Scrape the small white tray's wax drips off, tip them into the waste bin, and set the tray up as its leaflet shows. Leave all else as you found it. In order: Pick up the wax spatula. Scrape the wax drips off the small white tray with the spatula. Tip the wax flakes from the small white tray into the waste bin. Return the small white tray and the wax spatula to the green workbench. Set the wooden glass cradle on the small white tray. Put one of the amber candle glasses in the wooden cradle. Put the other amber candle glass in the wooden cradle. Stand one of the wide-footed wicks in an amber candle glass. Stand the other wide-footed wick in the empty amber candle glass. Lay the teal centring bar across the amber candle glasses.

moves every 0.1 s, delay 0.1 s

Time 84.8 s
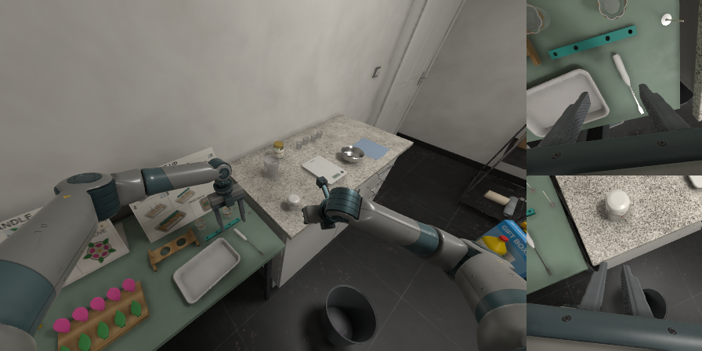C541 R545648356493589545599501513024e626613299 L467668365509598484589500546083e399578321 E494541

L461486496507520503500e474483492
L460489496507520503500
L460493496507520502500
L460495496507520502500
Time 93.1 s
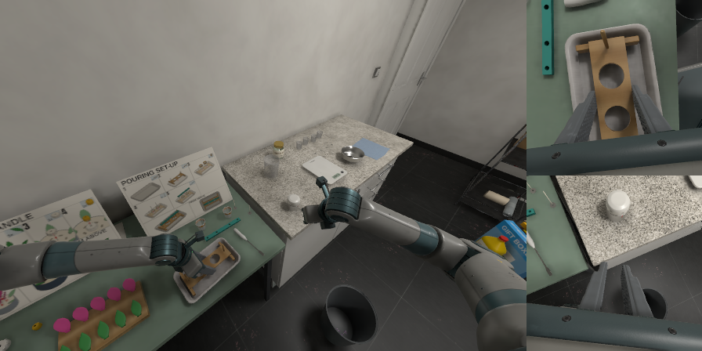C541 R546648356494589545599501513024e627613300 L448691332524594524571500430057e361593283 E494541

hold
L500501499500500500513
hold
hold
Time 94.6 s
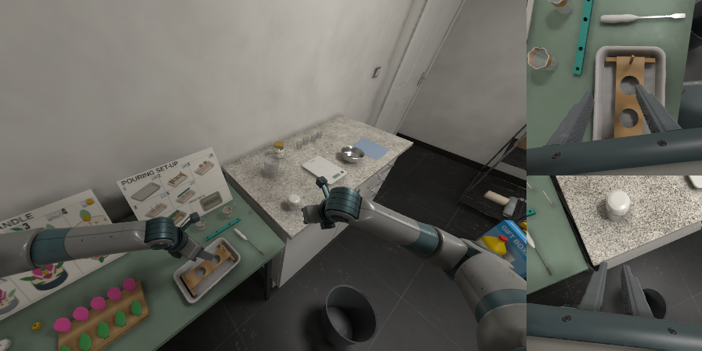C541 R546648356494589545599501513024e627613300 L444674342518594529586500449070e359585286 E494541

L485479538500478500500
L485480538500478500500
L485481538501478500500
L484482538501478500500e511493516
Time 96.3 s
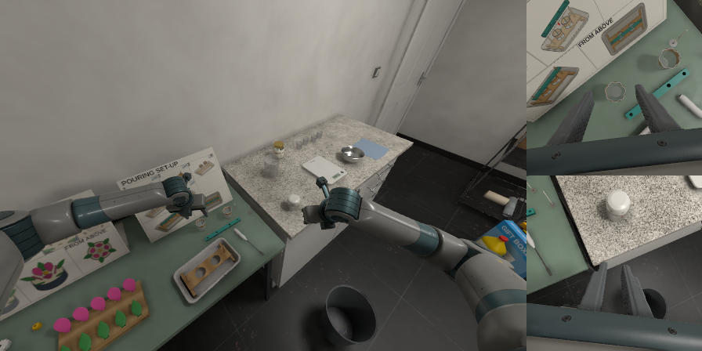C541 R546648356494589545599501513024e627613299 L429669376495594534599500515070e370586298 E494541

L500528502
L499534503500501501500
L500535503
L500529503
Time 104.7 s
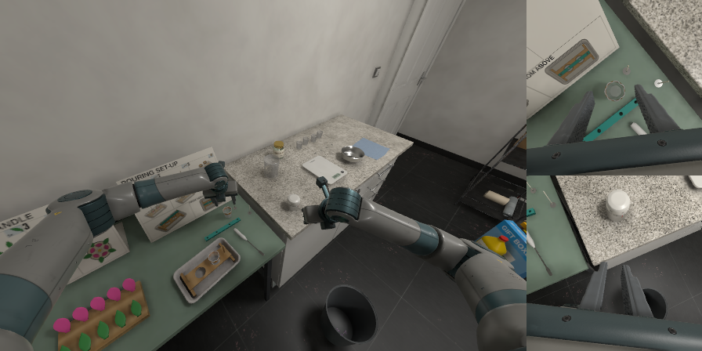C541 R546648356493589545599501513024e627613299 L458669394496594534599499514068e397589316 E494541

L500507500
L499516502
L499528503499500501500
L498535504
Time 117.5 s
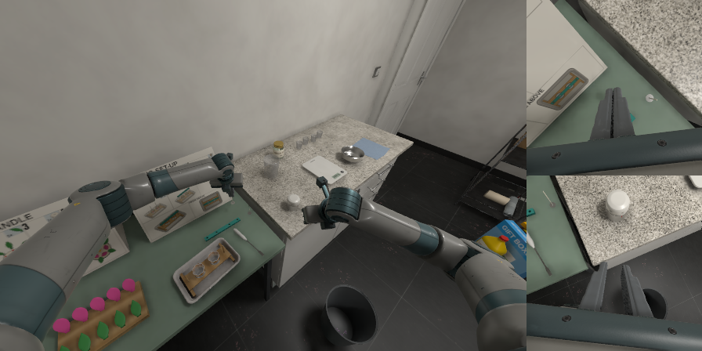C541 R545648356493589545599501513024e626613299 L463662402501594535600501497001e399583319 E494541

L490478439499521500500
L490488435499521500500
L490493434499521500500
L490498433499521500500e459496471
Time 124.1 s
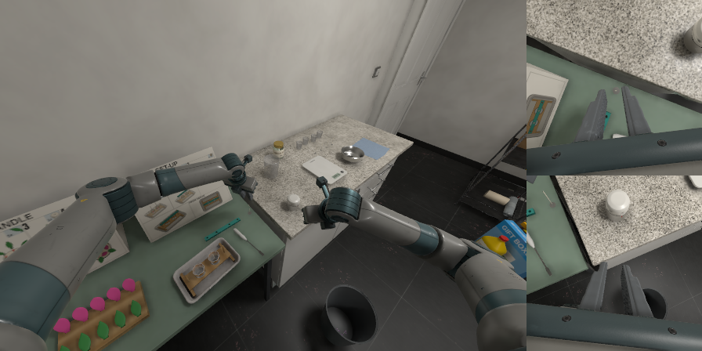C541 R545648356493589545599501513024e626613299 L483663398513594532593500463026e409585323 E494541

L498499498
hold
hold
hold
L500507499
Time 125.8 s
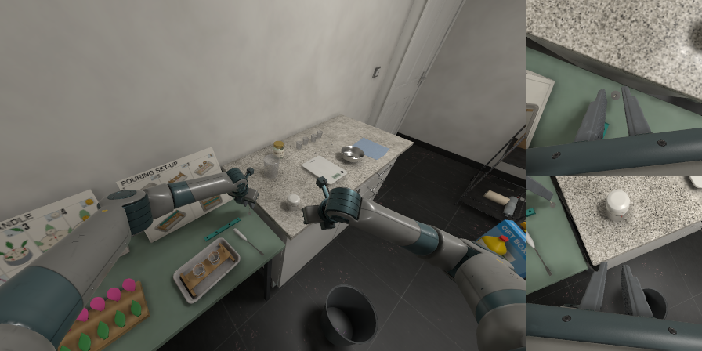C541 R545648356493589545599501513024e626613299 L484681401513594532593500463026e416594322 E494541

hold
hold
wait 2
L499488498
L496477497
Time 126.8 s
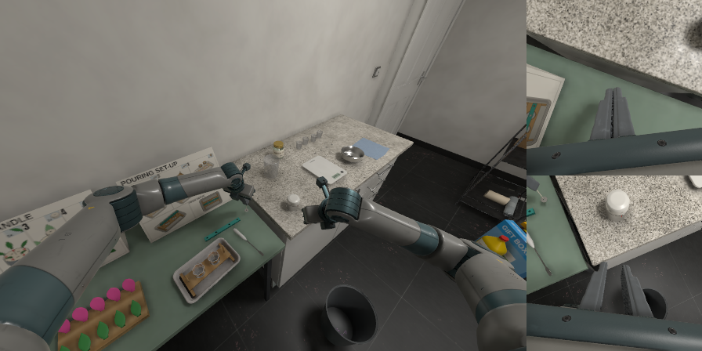C541 R545648356493589545599501513024e626613299 L478673399513594532592501460001e408590321 E494541

L459491452499508499500
L465489446499508500500
L471488442499508500500
L474486441499508500500
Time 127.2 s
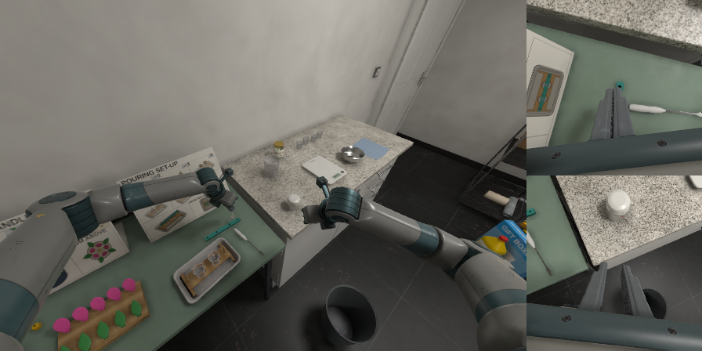C541 R546648356493589545599501513024e627613299 L463669381517594530587500451001e383586309 E494541

L476486439499508500500e457489470
L477485439499508500500e459487469
L478485439499508500500e461488467
L478484439499508500500e463488465
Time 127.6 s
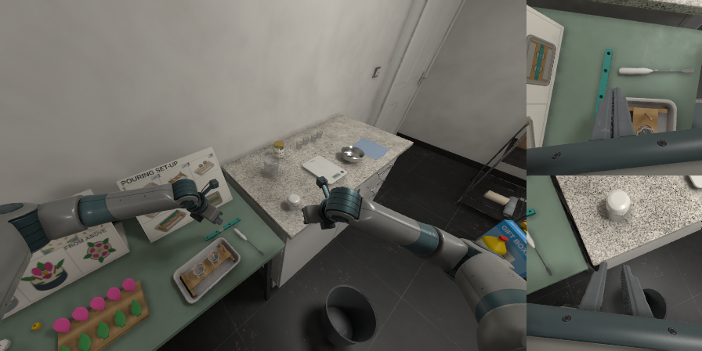C541 R546648356493589545599501513024e627613299 L455664363519594529583501444001e371583300 E494541

L478486438499508500500e465488464
L478488438499508500500
L478494438499508500500
L480500442499508500500
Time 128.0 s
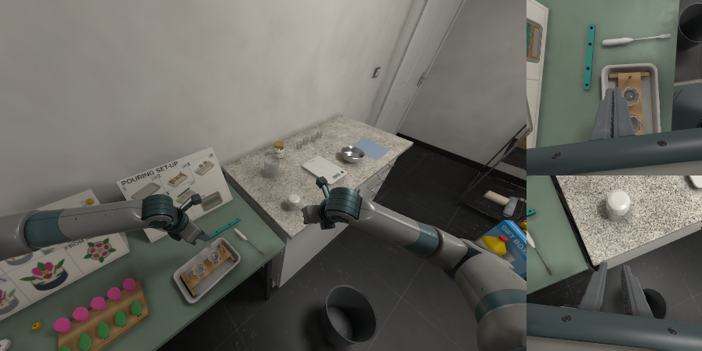C541 R546648356493589545599501513024e627613300 L447659339522594527576501435001e355579283 E494541

L486512457499506500500
L492520475
L498517490
L500509497
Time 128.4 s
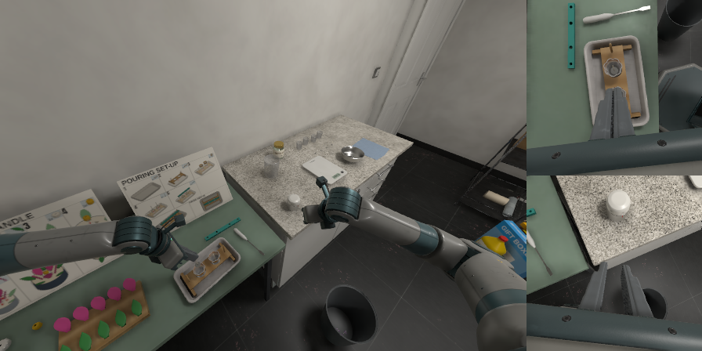C541 R546648356493589545599501513024e627613300 L442662326524594525572500430001e351580276 E494541

hold
hold
hold
hold
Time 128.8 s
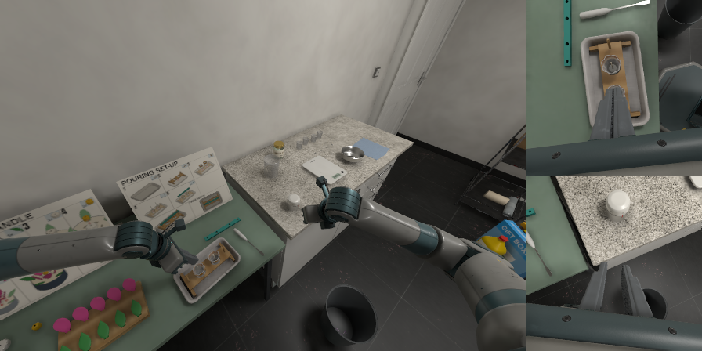C541 R546648356494589545599501513024e627613300 L442664325524594524572500430001e351581275 E494541

hold
L501499500
hold
L501499500
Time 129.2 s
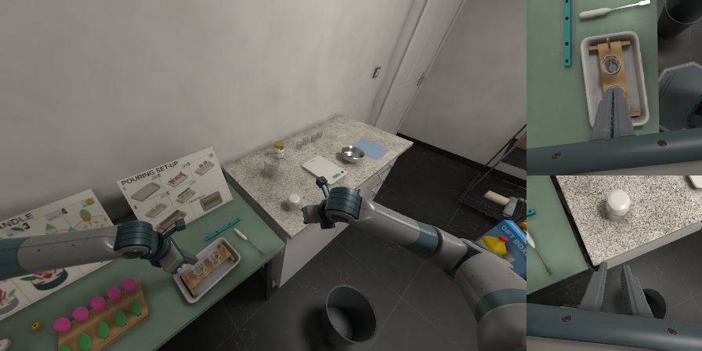C541 R546648356494589545599501513024e627613300 L442664325524594524572500430001e351581275 E494541

hold
hold
L500503500500501500500
L500508500
L500515500
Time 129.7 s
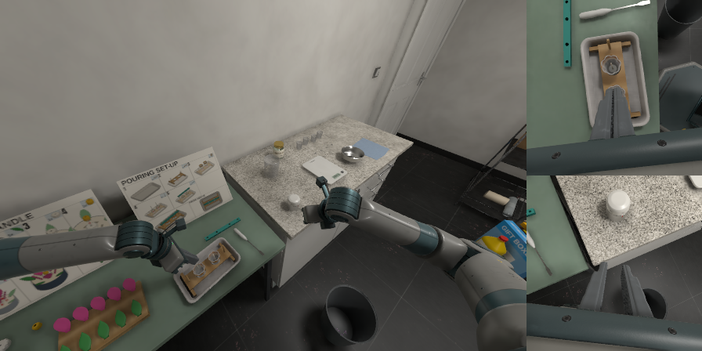C541 R546648356494589545599501513024e627613300 L442665326524594524571500430001e351581275 E494541

L501521499
L501524499e504510502
L500524499
L500521499
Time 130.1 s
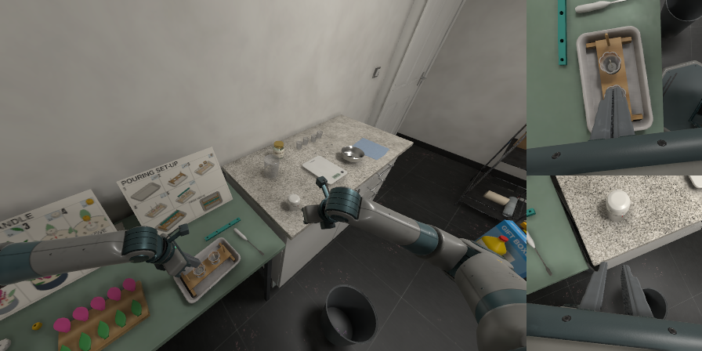C541 R546648356494589545599501513024e627613300 L442674326524594524571500430001e353585275 E494541

L500516499
L501511498
L500506499
L500503499
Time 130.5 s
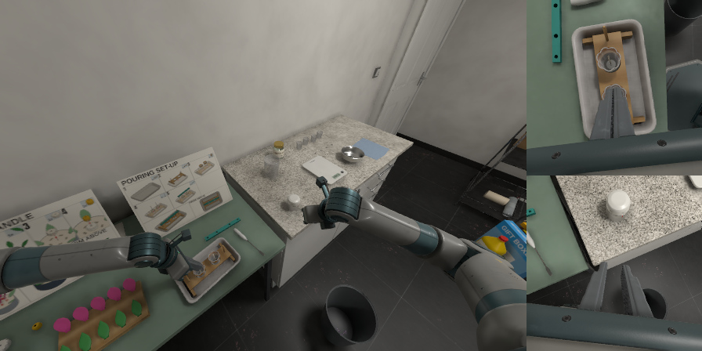C541 R546648356494589545599501513024e627613300 L442679326524594524571500430001e353587275 E494541

L500501499501500500513
hold
hold
hold
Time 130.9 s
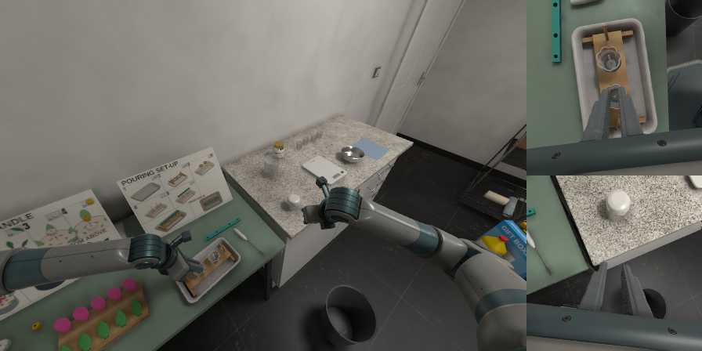C541 R546648356494589545599501513024e627613300 L442679326524594525571500430014e353588275 E494541

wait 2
L500488499
L501478502
L504472517500502500500
L509474535500503500500
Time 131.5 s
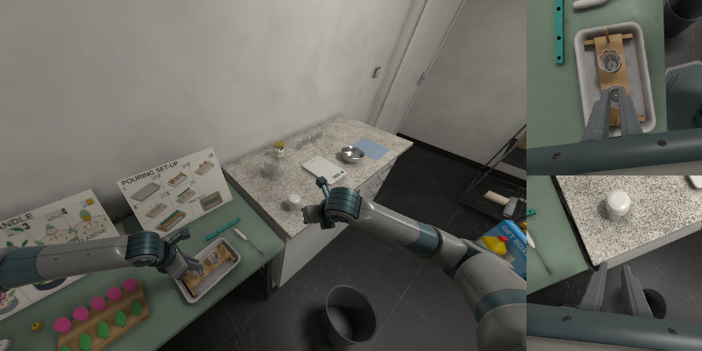C541 R546648356494589545599501513024e627613300 L442674328524594525571500429014e353585276 E494541

L512480549499504500500e518486536
L513486556499504500528e522488539
L514489558500504500500e525490539
L514491557500504500500
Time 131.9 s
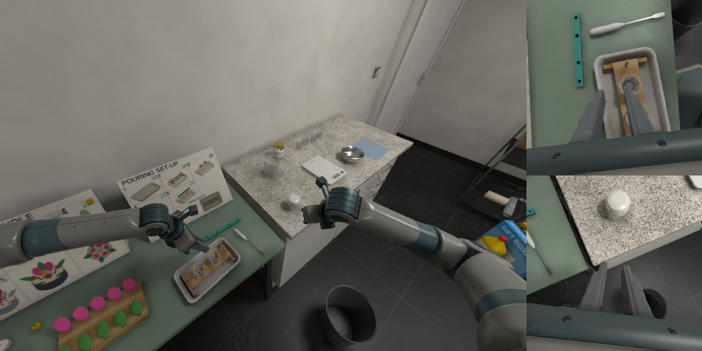C541 R546648356494589545599501513024e627613299 L446668346526594522567499426042e360581288 E494541

L514493557501504500500
L513497557501503500500
L512506554501503500500
L511515548500503500500
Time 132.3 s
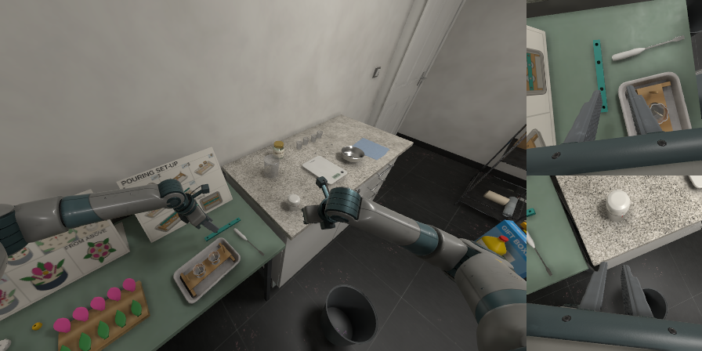C541 R546648356494589545599501513024e627613300 L451667367527594521563499423042e370580300 E494541

L508523531
L504525515501501501500
L500519502
hold
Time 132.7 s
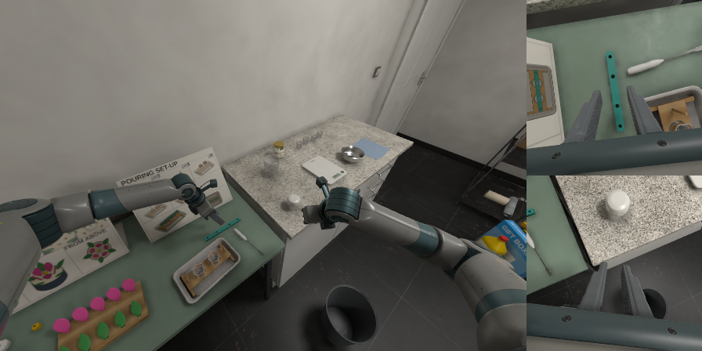C541 R545648356494589545599501513024e626613299 L453675375527594520562499421042e376584305 E494541

hold
hold
hold
L501507500e505502503
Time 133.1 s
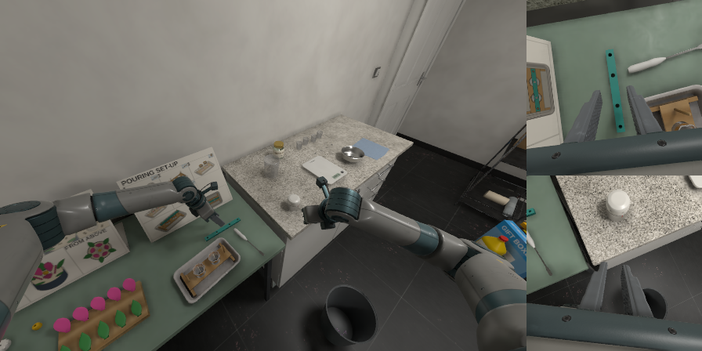C541 R546648356494589545599501513024e627613299 L453676375527594521562500421042e377586305 E494541

L502516501e508507503
L504527501e512514503
L504533502e515520503
L504534502e515520502
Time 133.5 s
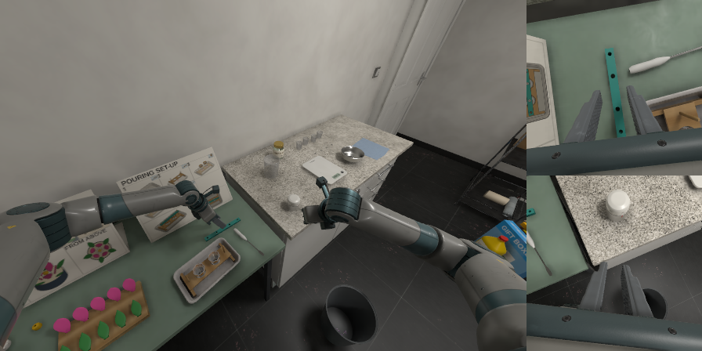C541 R546648356494589545599501513024e627613299 L454685376527594520562500421042e380589306 E494541

L504529503501500499500e514518502
L503521501
L502512500
hold
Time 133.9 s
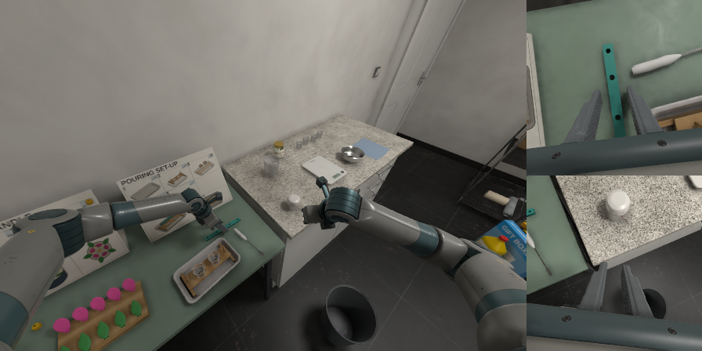C541 R545648356493589545599501513024e627613299 L455693377527594521562499421042e384594306 E494541

L500501499
hold
L500499499500500500460
L500499499500500500460
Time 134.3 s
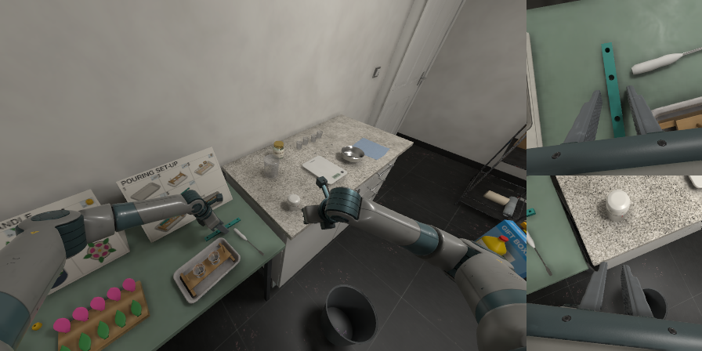C541 R545648356493589545599501513024e627613299 L455694377527594521562500421041e384595306 E494541

L500499499500500500472
hold
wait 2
L500487499
L499475497
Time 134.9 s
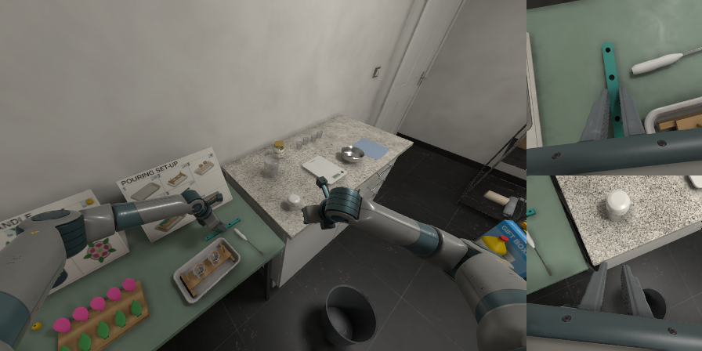C541 R546648356493589545599501513024e627613299 L455694377527594521562499421017e384595306 E494541

L497463484500499500500
L495460467500498500500
L493461453500497500500
L492465444500496500500e465482476
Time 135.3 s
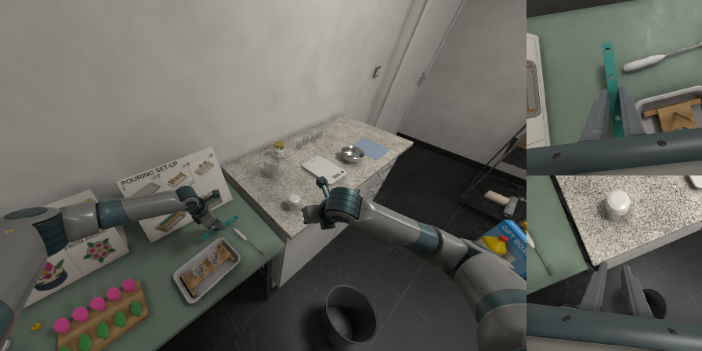C541 R545648356493589545599501513024e627613299 L454680368526594522564500423017e374588301 E494541

L491469440499496500500
L491472439499496500500
L491475438499496500500
L491477437499496500500
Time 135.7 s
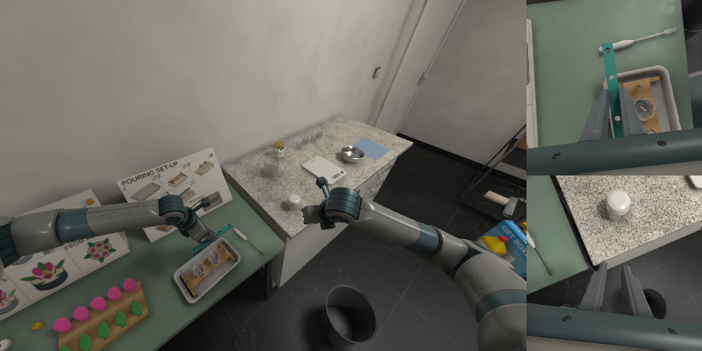C541 R546648356493589545599501513024e627613299 L451670347525594524568501426017e363583291 E494541

L491481436499496500500
L491489438499497499500e478498469
L493504454499498499500e487504477
L496516473499499500500e495509487
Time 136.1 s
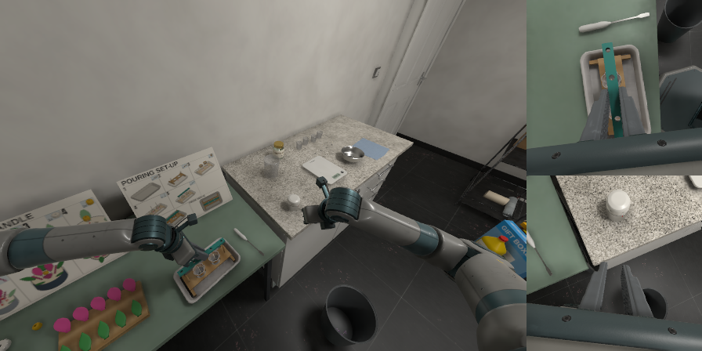C541 R546648356493589545599501513024e627613300 L448666327525594525571500429017e354583280 E494541

L499517489e501509496
Le502505500
hold
hold
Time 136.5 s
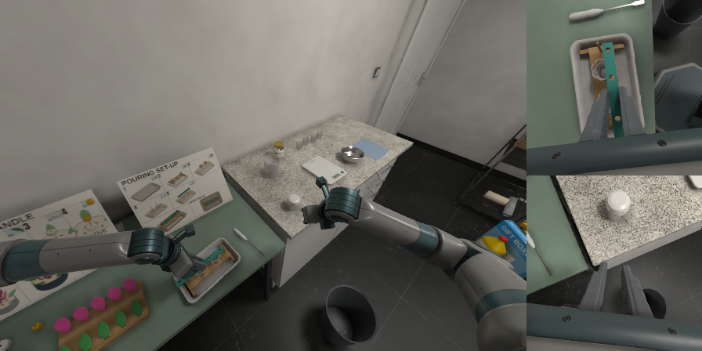C541 R546648356494589545599501513024e627613299 L447670324524594524571500430017e355585278 E494541

hold
hold
L501499503
L501500508
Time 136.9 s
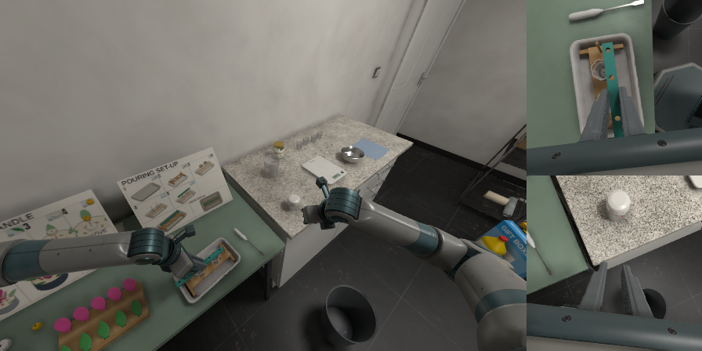C541 R546648356494589545599501513024e627613300 L448670324524594524571500430017e355585279 E494541

L502501514
L502502517
L502504516
L502506512
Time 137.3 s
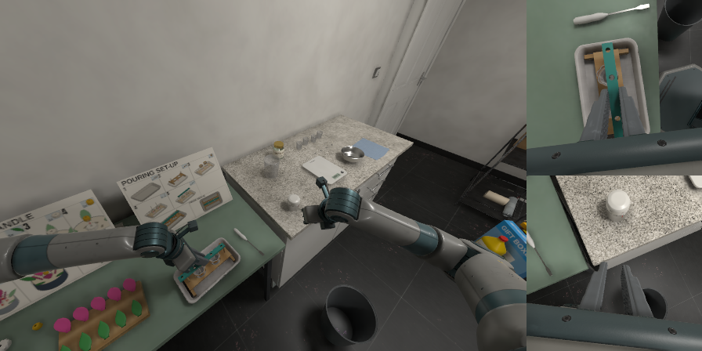C541 R546648356494589545599501513024e627613299 L448671329524594524571500430017e356585281 E494541

L502507506
L501506502501499500500
L500504500
hold
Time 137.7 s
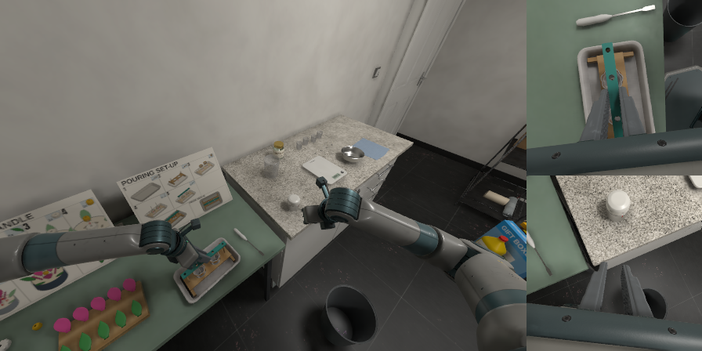C541 R546648356494589545599501513024e627613299 L448674332524594525572500430017e358587282 E494541

hold
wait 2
L500501499
L500504499
L501506499500501500500
